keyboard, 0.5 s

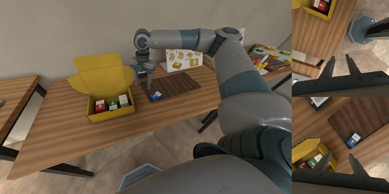R -17 402 470, -1 100 0, 92 1 -40, 71. L -441 289 73, 0 100 0, 74 0 -67, 45. Base. Head -23 47. Camera 549, 0 74 67, 100 0 0

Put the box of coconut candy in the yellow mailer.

R> d72 f44 w22 e23 L> d1
